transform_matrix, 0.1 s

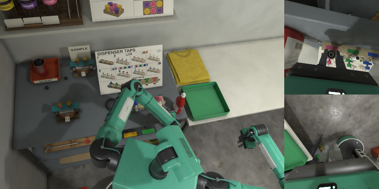R 451 -479 167, 0 1 -100, -95 -30 0, 17. L 602 31 45, 74 44 -51, -51 86 0, 24. Base. Camera -205 86 1453, 53 7 -85, 28 -96 10
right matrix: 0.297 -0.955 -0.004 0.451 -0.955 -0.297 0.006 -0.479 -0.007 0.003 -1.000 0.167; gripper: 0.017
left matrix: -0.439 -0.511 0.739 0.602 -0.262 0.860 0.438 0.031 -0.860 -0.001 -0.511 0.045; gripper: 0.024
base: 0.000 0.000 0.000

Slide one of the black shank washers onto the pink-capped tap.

right matrix: 0.297 -0.955 -0.004 0.452 -0.955 -0.297 0.004 -0.479 -0.005 0.003 -1.000 0.167
left matrix: -0.467 -0.503 0.727 0.609 -0.275 0.864 0.421 0.035 -0.841 -0.003 -0.542 0.045; gripper: 0.015
